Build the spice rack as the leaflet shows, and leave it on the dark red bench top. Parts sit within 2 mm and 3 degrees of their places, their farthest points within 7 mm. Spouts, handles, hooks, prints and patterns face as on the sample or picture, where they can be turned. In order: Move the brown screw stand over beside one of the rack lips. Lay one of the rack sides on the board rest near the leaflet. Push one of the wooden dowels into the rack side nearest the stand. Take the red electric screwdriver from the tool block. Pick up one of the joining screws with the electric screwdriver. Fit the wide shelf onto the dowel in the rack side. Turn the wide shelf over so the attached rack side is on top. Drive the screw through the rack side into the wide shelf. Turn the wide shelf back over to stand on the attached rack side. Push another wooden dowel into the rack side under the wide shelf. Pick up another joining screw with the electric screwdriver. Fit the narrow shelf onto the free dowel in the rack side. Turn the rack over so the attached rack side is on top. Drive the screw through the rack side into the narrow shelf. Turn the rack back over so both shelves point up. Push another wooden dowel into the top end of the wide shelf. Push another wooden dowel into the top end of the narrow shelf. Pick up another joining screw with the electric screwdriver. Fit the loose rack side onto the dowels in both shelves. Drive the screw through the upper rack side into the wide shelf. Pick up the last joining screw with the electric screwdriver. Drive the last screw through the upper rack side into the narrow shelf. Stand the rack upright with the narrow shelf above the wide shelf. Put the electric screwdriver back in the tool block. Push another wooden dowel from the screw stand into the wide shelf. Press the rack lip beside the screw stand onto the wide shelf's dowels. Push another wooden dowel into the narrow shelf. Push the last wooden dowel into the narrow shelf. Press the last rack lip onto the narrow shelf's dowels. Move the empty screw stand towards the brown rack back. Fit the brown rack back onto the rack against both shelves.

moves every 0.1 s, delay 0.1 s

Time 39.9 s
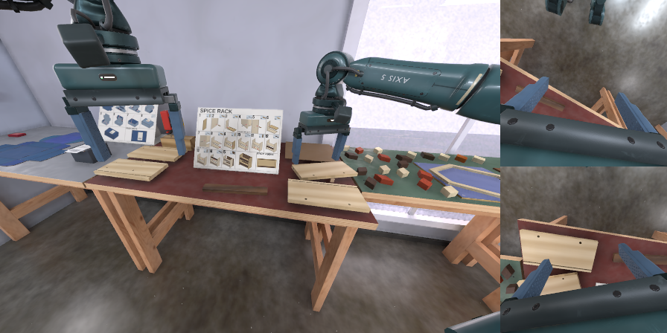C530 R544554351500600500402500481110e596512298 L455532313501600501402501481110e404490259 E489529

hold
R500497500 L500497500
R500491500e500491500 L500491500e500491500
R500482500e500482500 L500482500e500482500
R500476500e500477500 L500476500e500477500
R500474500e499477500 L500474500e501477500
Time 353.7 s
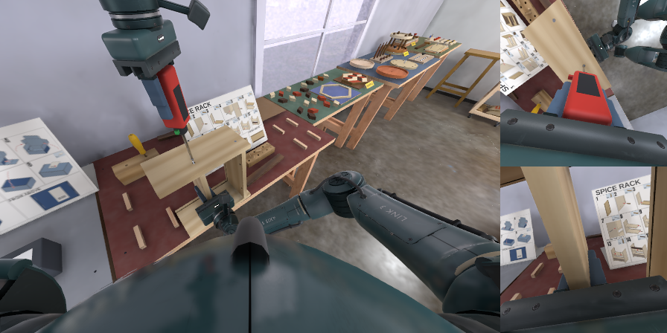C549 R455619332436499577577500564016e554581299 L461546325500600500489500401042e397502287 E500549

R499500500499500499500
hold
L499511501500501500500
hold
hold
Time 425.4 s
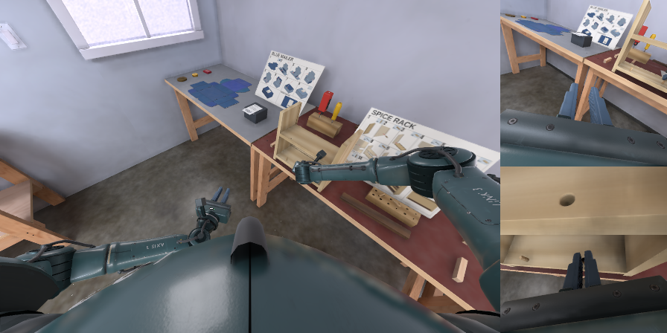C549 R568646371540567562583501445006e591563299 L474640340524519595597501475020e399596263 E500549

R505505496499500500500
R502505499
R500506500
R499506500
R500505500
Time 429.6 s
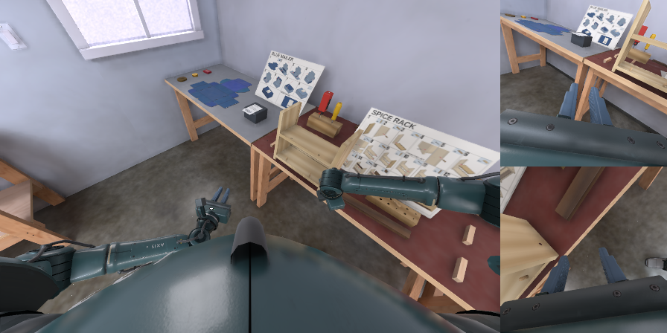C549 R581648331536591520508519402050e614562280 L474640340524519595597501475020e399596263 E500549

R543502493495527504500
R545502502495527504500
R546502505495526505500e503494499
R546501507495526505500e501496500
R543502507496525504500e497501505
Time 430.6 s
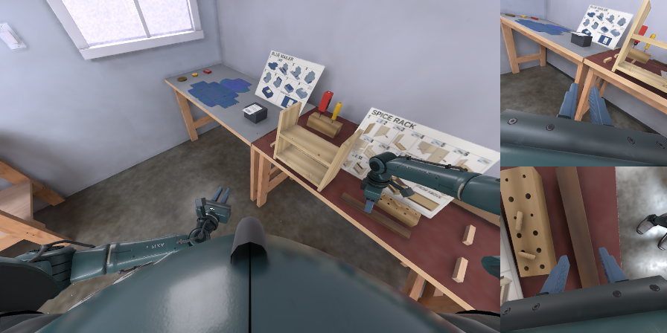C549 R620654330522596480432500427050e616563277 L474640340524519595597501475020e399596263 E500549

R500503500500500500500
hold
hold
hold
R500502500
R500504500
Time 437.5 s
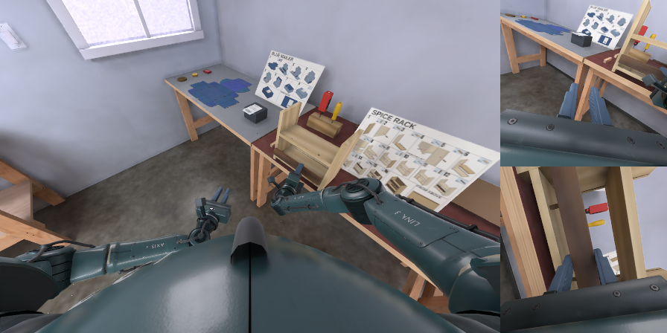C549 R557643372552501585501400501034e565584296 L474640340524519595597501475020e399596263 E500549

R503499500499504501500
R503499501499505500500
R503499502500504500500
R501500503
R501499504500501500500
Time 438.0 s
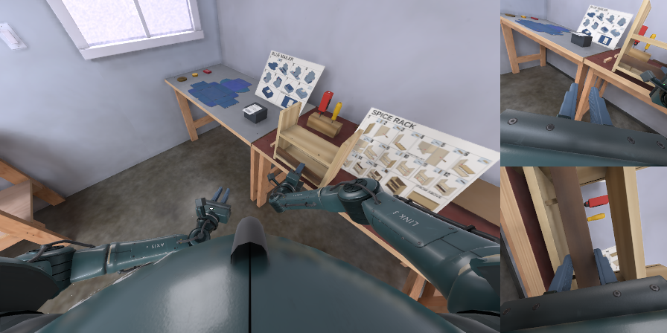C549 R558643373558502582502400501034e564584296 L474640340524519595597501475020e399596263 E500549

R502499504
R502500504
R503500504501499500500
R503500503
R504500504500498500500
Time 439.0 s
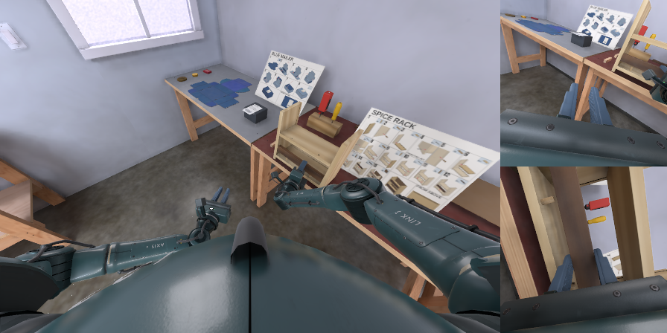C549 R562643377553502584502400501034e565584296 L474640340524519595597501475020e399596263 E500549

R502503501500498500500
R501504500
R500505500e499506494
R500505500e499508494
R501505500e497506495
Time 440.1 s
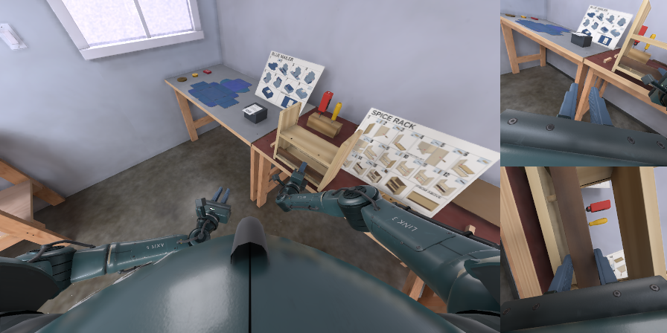C549 R562646378552501586501400500034e564588293 L474640340524519595597501475020e399596263 E500549

hold
R500503500499500501500
R500502500
R500501500500500500500
R500500500500500500510
R500500500500500500506
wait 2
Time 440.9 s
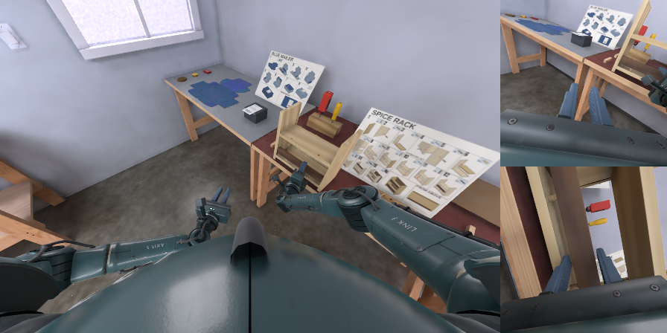C549 R562646377552500586501400499044e564588293 L474640340524519595597501475020e399596263 E500549

hold
hold
hold
R497499497
R495499492
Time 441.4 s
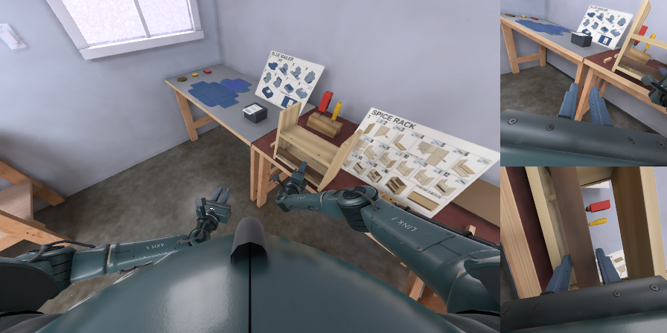C549 R562646377552500586501400500040e564588293 L474640340524519595597501475020e399596263 E500549

R493495488
R492490487
R494480490
R497471496500500500500
R500472505
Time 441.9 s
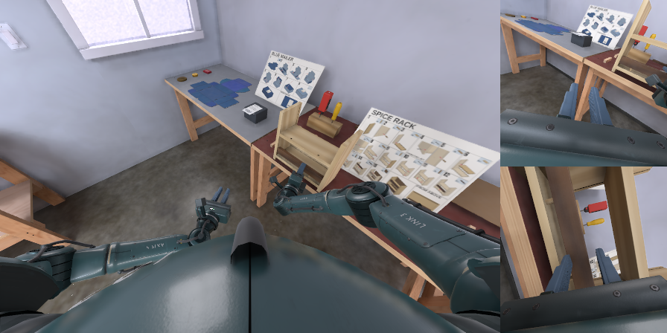C549 R559641372552500586501400500040e569584295 L474640340524519595597501475020e399596263 E500549

R500479513
R500489519
R500497523
R500504521
R499507515
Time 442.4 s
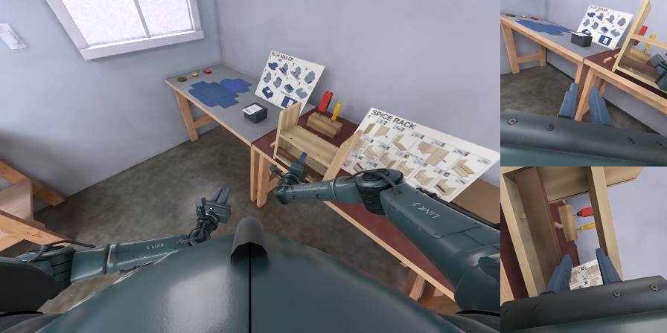C549 R559632380552500586501400500040e569579298 L474640340524519595597501475020e399596263 E500549

R499509507
R500510502
R500513500
R500516501
R500518501
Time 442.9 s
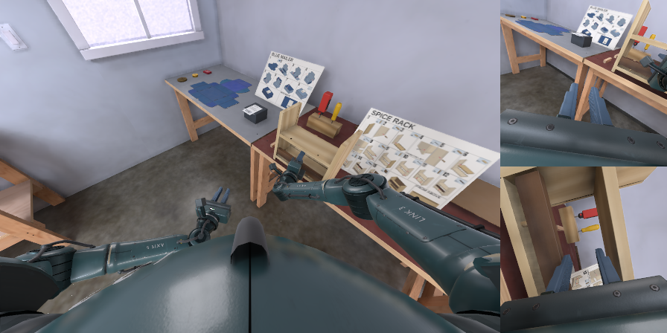C549 R559635384552499585500400499039e565582298 L474640340524519595597501475020e399596264 E500549

R500520500
R500522500
R500522500
R500521501
R500521501
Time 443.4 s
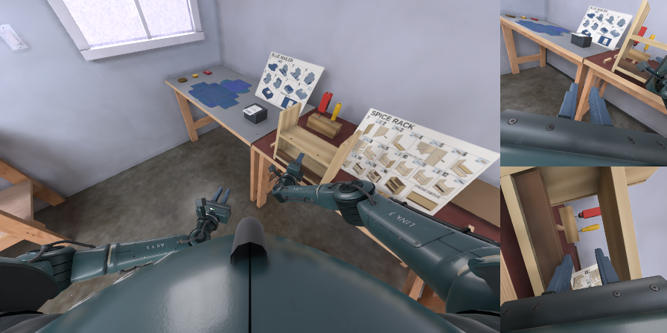C549 R559638385552497585499400497038e560586297 L475640341524518595597501475020e399596265 E500549

hold
hold
R500521500
R500522500
R500523500
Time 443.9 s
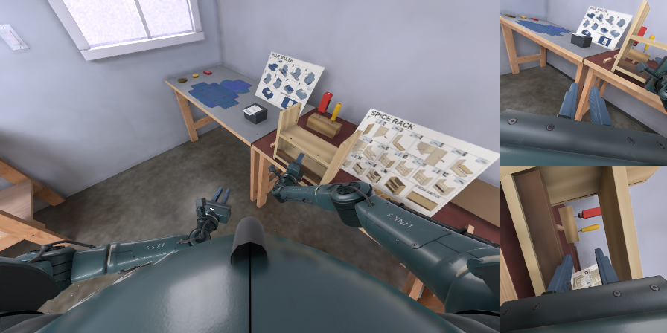C549 R559638385552496585498400497037e560586296 L475640341524518595597501475020e399596265 E500549

R500524500
hold
hold
hold
R500520500496499503500
R500515500497499503500
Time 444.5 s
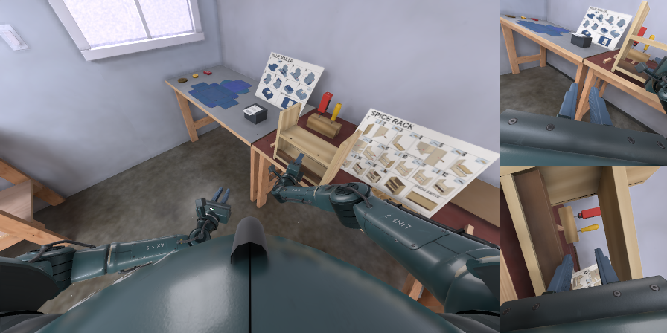C549 R559638385553495585498400496037e560587296 L475640341524518595597501475020e399596265 E500549

R500507500499500502500
R498499498500500501500
R494494491500500500500
R489490482e513489506
R488491475501500503500e514490505
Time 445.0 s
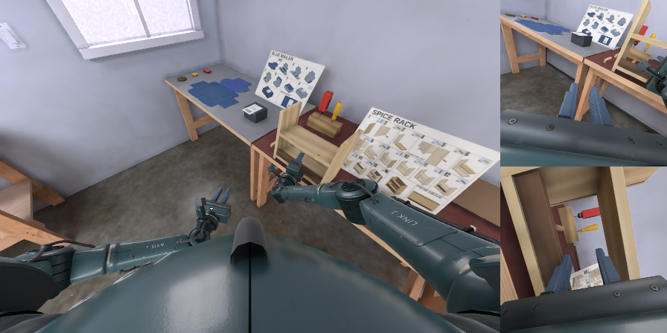C549 R557637381553496585498400497040e563584296 L474640340524519595597501475020e399596263 E500549

R490497473502500508478
R497501475504501516500
R504502479505502523500
R508503481505503526500
R509503483505503527500
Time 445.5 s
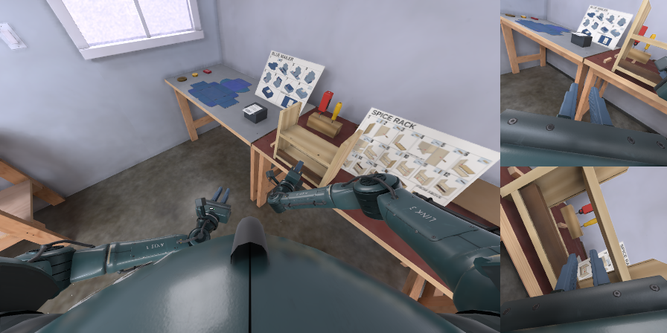C549 R555635368554506584525403491018e576581296 L474640340524519595597501475020e399596263 E500549

R509504484505502528500
R509503484506502528500
R508503484506502528500
R508503483505502528500
R509503483505504527500
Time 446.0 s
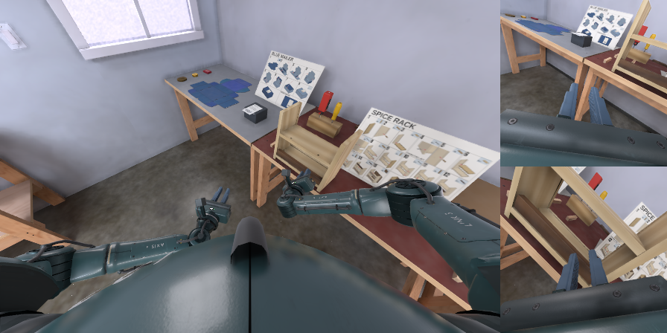C549 R559636360550523584565426481018e588580291 L474640340524519595597501475020e399596263 E500549

R509503483505506527500e522497487
R508504483504508527500
R509503483503510526500
R509503482502511526500
R509503482502512526500
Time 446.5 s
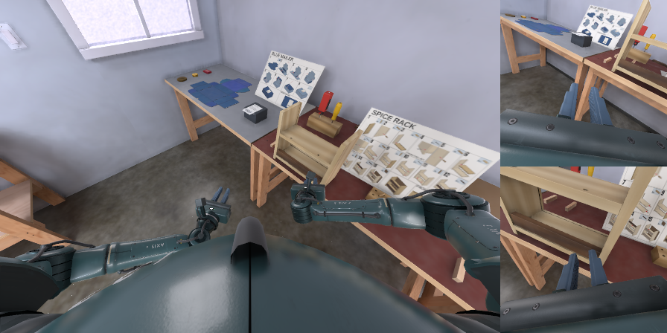C549 R563638350544540580589469467018e601579283 L474640340524519595597501475020e399596263 E500549

R508503483502512525500
R508503483502512526500
R508503482503511526500
R507503483502510524500
R504502490501507515500
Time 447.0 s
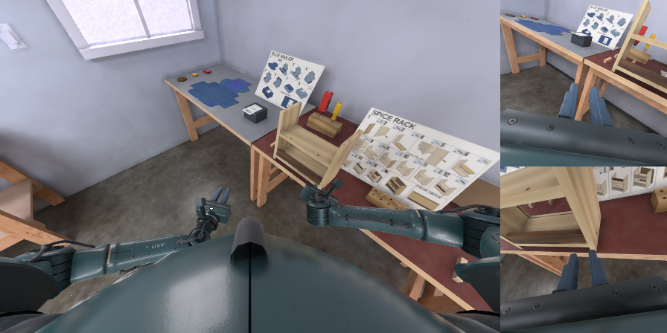C549 R568639340535558573582519446018e613577270 L474640340524519595597501475020e399596263 E500549

hold
hold
hold
R504501493500506510500
R507502485500513519500
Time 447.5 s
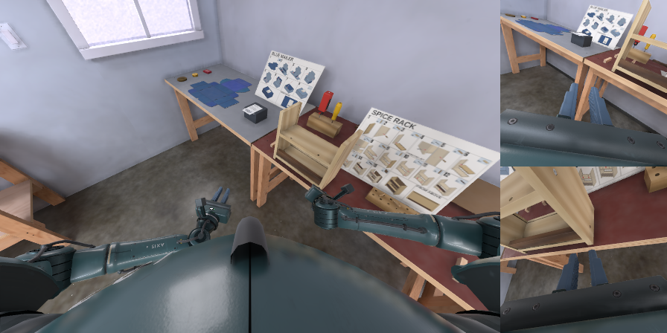C549 R569640338533561572578526443018e614577269 L474640340524519595597501475020e399596263 E500549

R509502481500517522500
R510502482499518522500
R515502485498519522500
R522502488497519521500
R532502494498519521500
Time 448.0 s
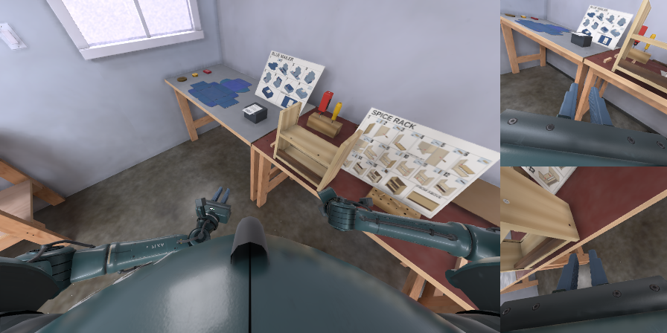C549 R575641329526575561538550422018e622571259 L474640340524519595597501475020e399596263 E500549

R541503499498519521500
R545502502497519521500
R546502502497519521500
R547501503497520519500
R547501502496521517500
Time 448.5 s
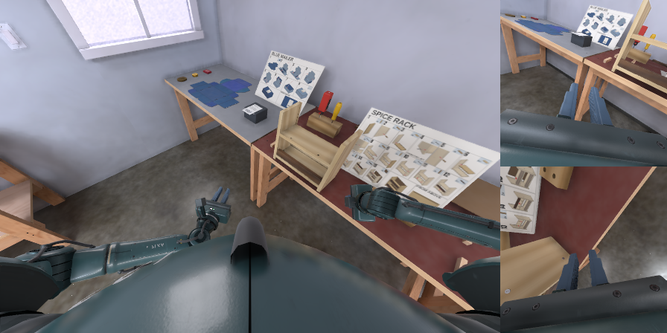C549 R598642329514586550486551415018e630557248 L474640340524519595597501475020e399596263 E500549

R547501502494523516500
R548501502493524515500
R547501502493524514500
R547501502492524514500
R546502501492523514500
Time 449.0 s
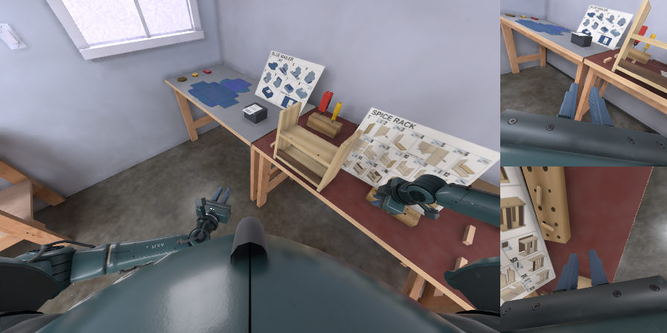C549 R624642330507593535439532427018e632553247 L474640340524519595597501475020e399596263 E500549

R546501502493523514500e497504512
R545502502493523514500
R541502503493522513500
R530507501495517510500
R520511501497511506500
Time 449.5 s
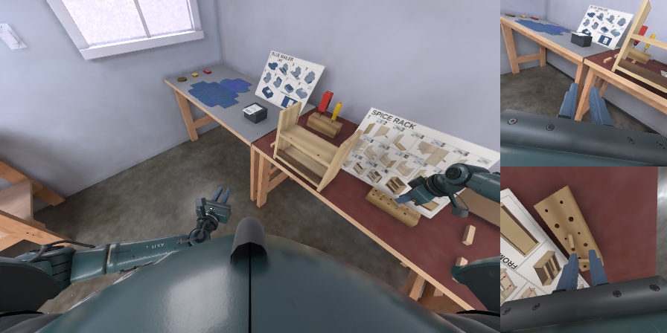C549 R646643331495597523412506454018e629557254 L474640340524519595597501475020e399596263 E500549

R510513500
R503512500
R501508499
R501503500
hold
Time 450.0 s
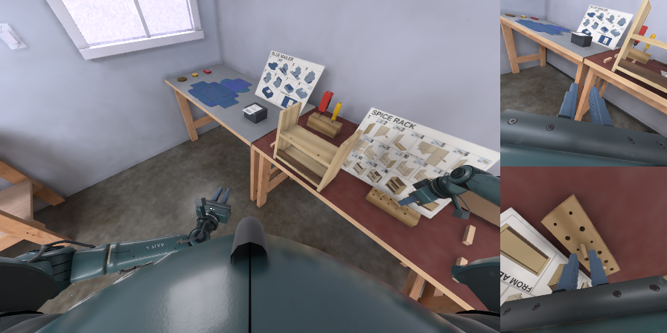C549 R651649331491597521407500462018e626563259 L474640340524519595597501475020e399596263 E500549

hold
hold
R500502500
R500504500500501500500
R500507499
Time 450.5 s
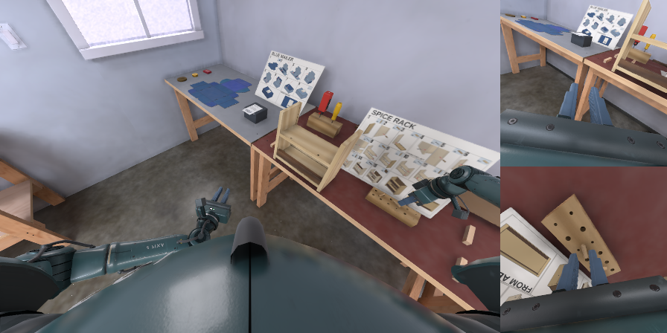C549 R651649332492597521407500462018e626563259 L474640340524519595597501475020e399596263 E500549

R500509499
R500509500
R500508500
R500507500
R500506500
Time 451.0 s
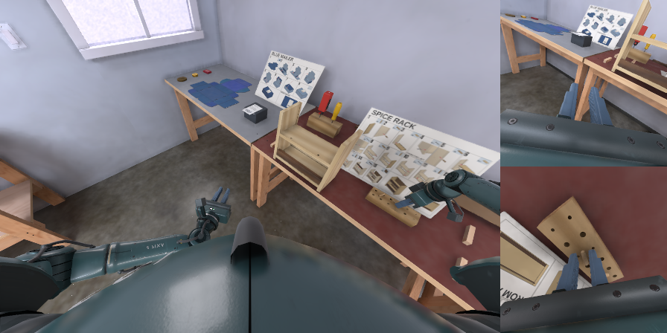C549 R651654331492597521407500463018e624565261 L474640340524519595597501475020e399596263 E500549

R500505500
R499504500
hold
R500504500
hold
hold
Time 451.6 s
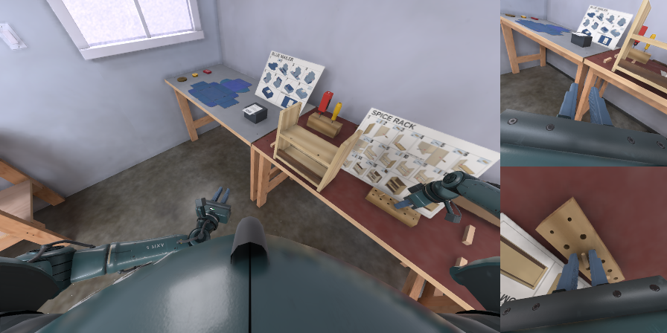C549 R651655331492597521407500463018e624567262 L474640340524519595597501475020e399596263 E500549

R500503500
R500502500
R500501500
R500500501
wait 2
R500500500500500500482
hold
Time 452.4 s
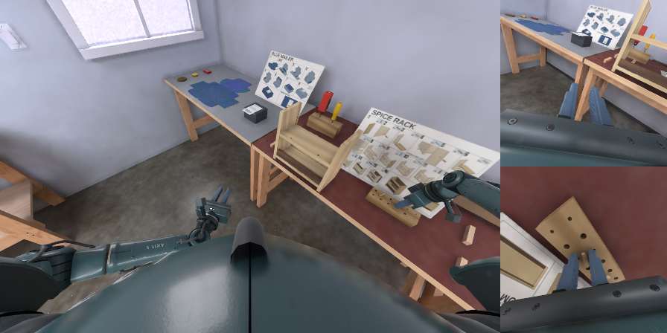C549 R651655331492597521407500463018e623567262 L474640340524519595597501475020e399596263 E500549

hold
hold
hold
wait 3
R500495500
R499490500
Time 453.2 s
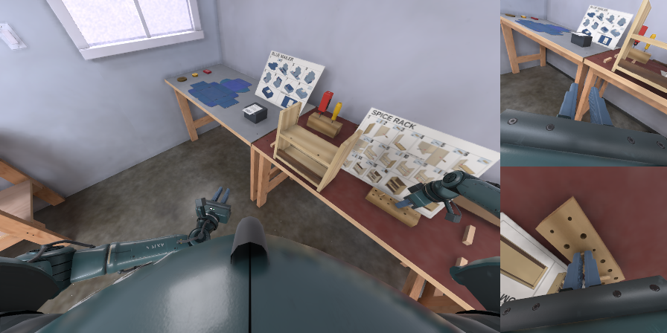C549 R651655331492597521407500463006e623567262 L474640340524519595597501475020e399596263 E500549

R496483501500499499500
R491479501501497497500
R479478503501492492500
R466478504502487488500
R457478506503484486500
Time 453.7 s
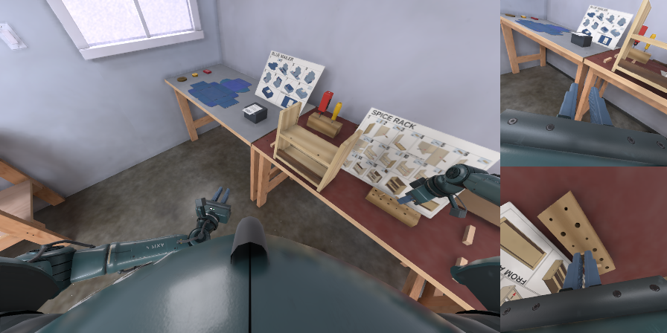C549 R646646332497598521410506458006e628559256 L474640340524519595597501475020e399596263 E500549

R454478506503483484500
R452478506503482483500
R452478507503482483500
R452478508503483484500
R452478508503483484500e495504514
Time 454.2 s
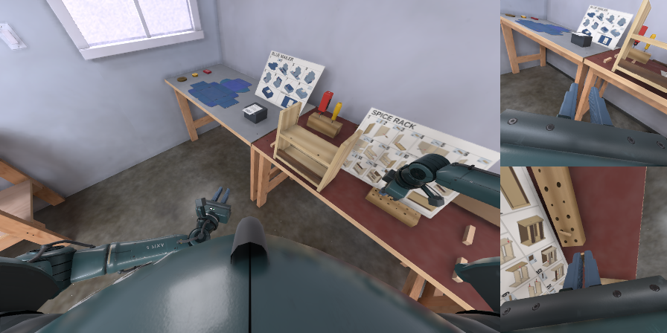C549 R620633335520593530436536432006e630554253 L474640340524519595597501475020e399596263 E500549

R452477508503482483500e493506518
R453477508503482483500
R452477508502483483500
R452478508502483483500
R452478508503483483500
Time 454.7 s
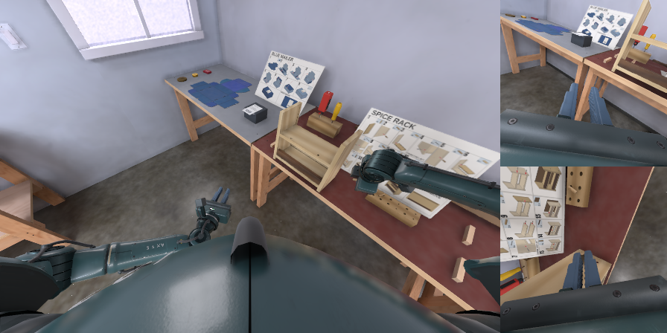C549 R596621339535583542471553420006e626558262 L474640340524519595597501475020e399596263 E500549

R452477510503482483500
R456481516502483482500e473509537
R461486525501485480500
R466492536499486477500
R470496544498486476500
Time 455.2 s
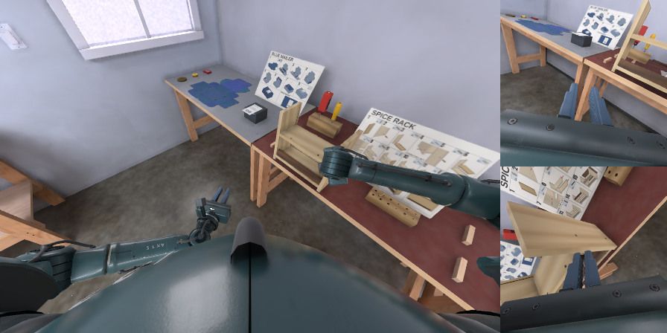C549 R572611347545568558516558420006e613564280 L474640340524519595597501475020e399596263 E500549

R473497548498487475500
R473497548499487475500
R472497549499486475500
R472497548498486475500
R472498548498487475500e452494521
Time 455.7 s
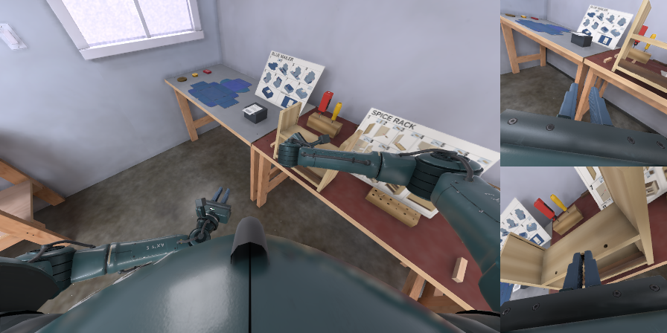C549 R555608375557543570561535429006e584565301 L474640340524519595597501475020e399596263 E500549

R472499548498487476500e451495517
R475501544498488478500
R479504536498490482500
R486508522499493489500
R494511510500496495500
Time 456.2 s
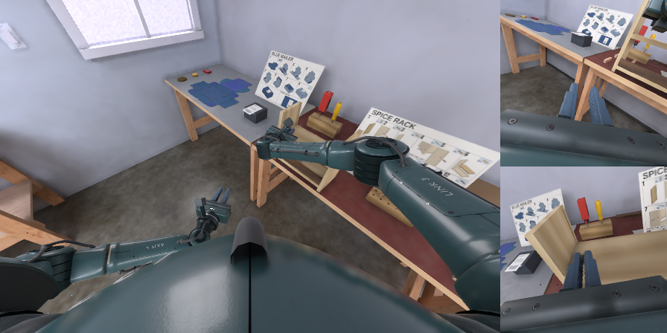C549 R541608397555522580582503443006e561565307 L474640340524519595597501475020e399596263 E500549

R500510504
hold
hold
hold
hold
hold
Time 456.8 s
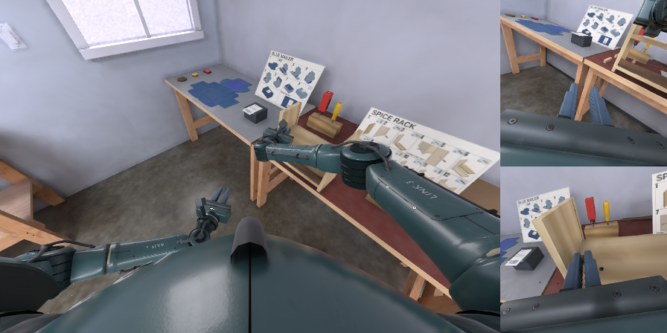C549 R541611398554521582583501445006e559566306 L474640340524519595597501475020e399596263 E500549

R500501500
hold
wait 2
R502501498
R504501497
R508502495
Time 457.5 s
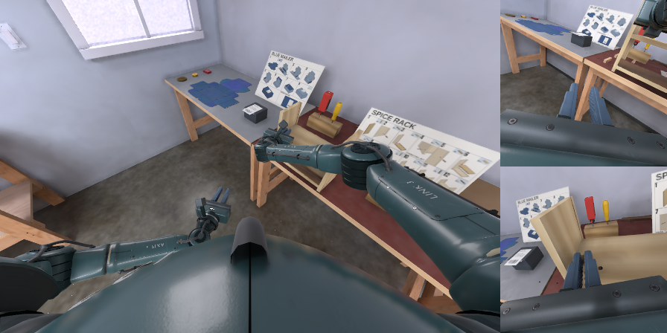C549 R542611398554521582583501445006e560566306 L474640340524519595597501475020e399596263 E500549

R510502494
R509503494
R507504495499500500500
R504505497
R502505499
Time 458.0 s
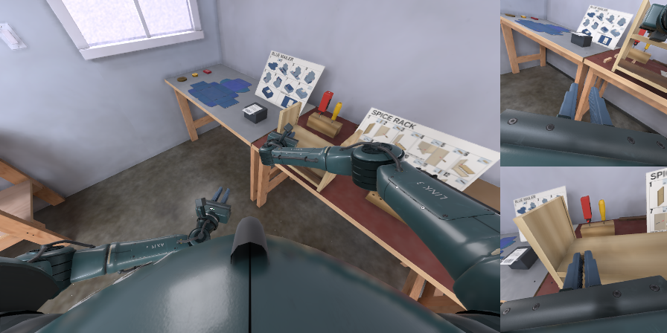C549 R545613395554521582583501445006e566567306 L474640340524519595597501475020e399596263 E500549

R501505500
R500505500
R500505500
R500506500
R500506500
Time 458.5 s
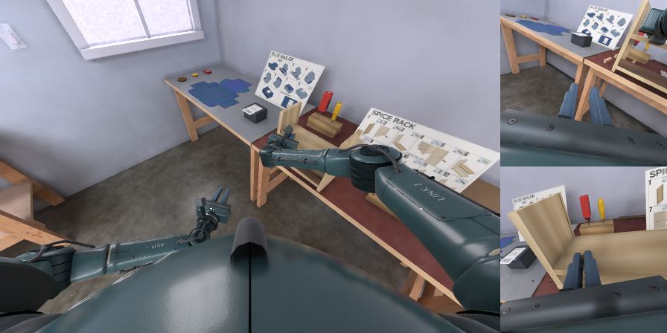C549 R546614395554521582583501445006e565568305 L474640340524519595597501475020e399596263 E500549

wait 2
R500506500
R500508500
R500511500
R500513500
R500514500499500500500
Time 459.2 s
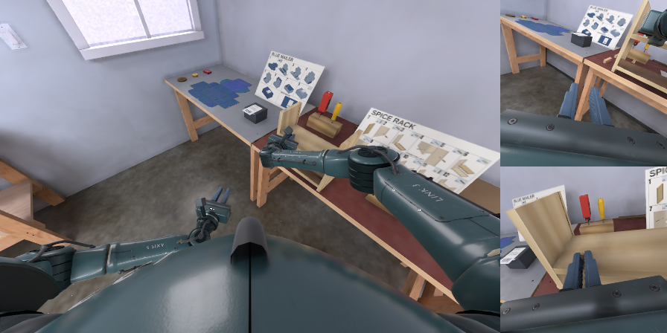C549 R546615396554520582583501445006e564569305 L474640340524519595597501475020e399596264 E500549

R500515500
hold
R500514500
hold
hold
R500511500498499501500
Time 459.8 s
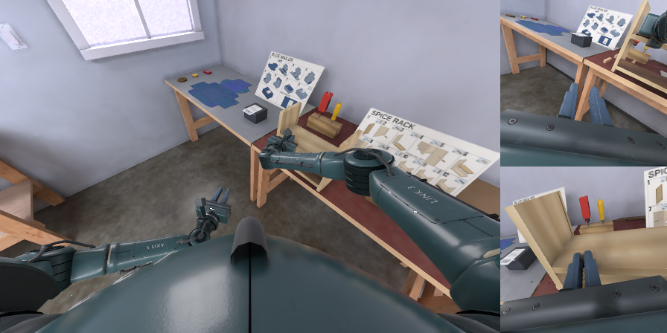C549 R546616396555518582583501444006e563570305 L474640340524518595597501475020e399596264 E500549

R500507500498500501500
R500504500499500500500
R500501500500500500514
hold
hold
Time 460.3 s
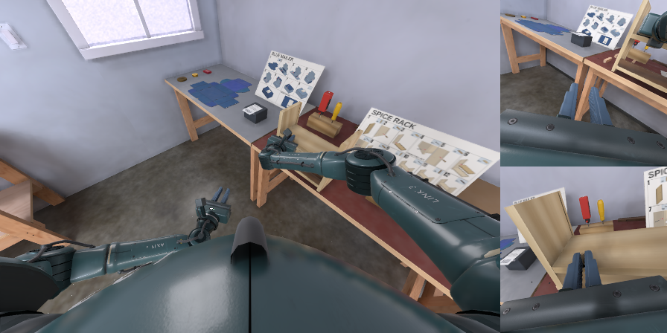C549 R546616395555518582583501444011e563569305 L474640340524519595597501475020e399596263 E500549

hold
R500499500
R500495500
R500490499500501501500
R495488495501502505500
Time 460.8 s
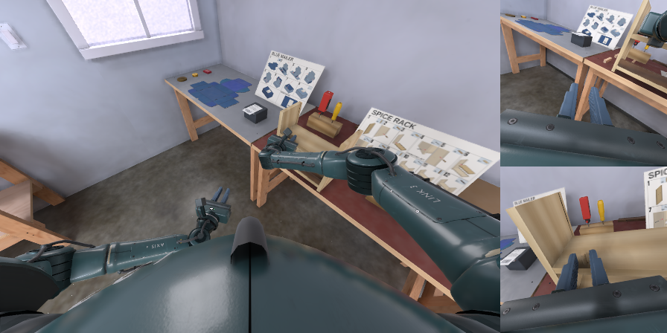C549 R546615395555518582583501444020e563569305 L474640340524519595597501475020e399596263 E500549

R488489490503504511500
R481494482505507517500e498497501
R479499476507509522500
R487504473508510525500
R500509473508510525500
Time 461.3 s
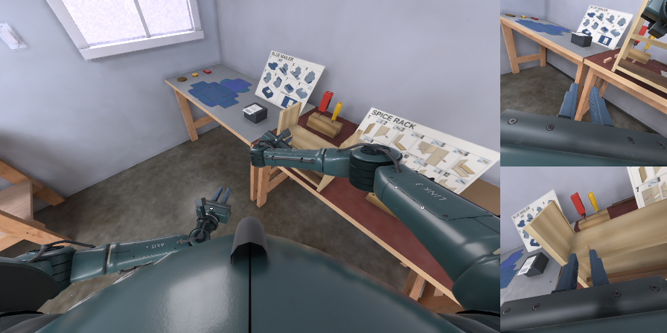C549 R538611386557528577572529437020e564567305 L474640340524519595597501475020e399596263 E500549

R514511472508510526500
R521512472508510526500
R525512471508511525500
R525512471507512524500
R525513471507513524500
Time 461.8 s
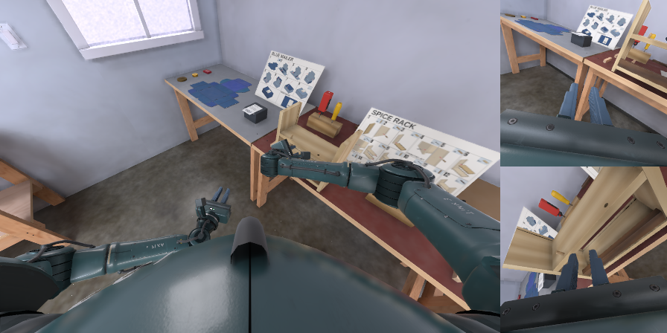C549 R546617371554544572536565433020e579574299 L474640340524519595597501475020e399596263 E500549

R525513471507515523500
R525512471507517522500e526508480
R524512471506518522500
R524512471506517522500
R525513471506517522500
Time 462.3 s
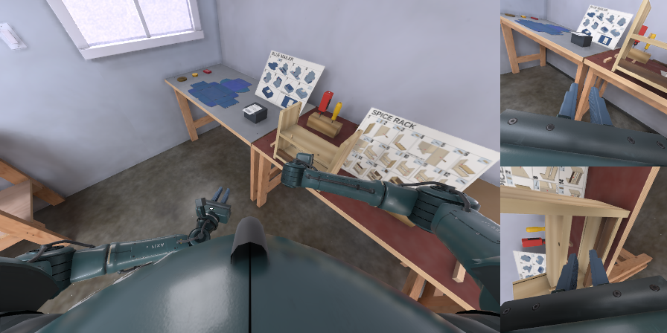C549 R560624355552558563484578440020e595579287 L474640340524519595597501475020e399596263 E500549

R524512471506518521500
R522511473506517520500
R514507483504510513500
hold
R500501500500501500500
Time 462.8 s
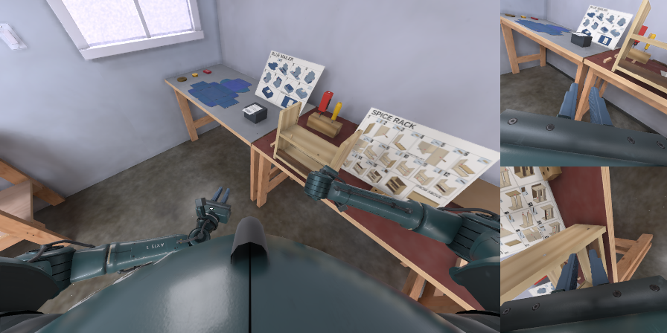C549 R570629343546569556447572456020e608581273 L474640340524519595597501475020e398596263 E500549

hold
hold
R510505488502508508500
R520509476504517515500
R527511474504521518500
